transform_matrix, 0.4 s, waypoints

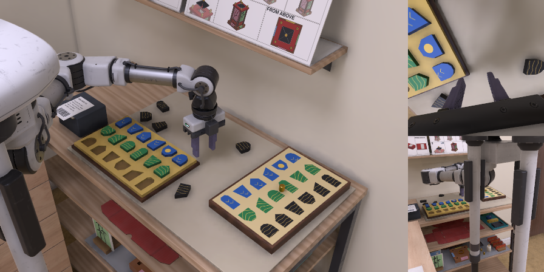R 713 -159 863, 0 0 -100, 93 -38 0, 46. Base. Camera -192 -720 1722, 68 42 -61, 53 -85 1
matrix: 0.376 0.926 -0.003 0.713 0.926 -0.376 0.000 -0.159 -0.001 -0.003 -1.000 0.863; gripper: 0.046
base: 0.000 0.000 0.000

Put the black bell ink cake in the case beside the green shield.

matrix: -0.377 0.926 0.004 0.777 0.926 0.376 0.002 -0.195 0.001 0.004 -1.000 0.859
